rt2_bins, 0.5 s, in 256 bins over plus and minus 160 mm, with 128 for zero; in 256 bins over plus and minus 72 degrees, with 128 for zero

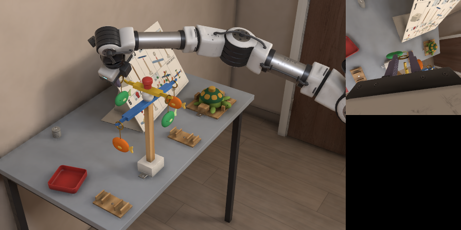R 932 71 323, 18 -52 -83, -16 -85 50, 28. Base. Camera 284 1144 1040, 33 -75 -57, -92 -40 0

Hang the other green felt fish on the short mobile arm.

0 117 130 128 128 128 128 199 128 128 128
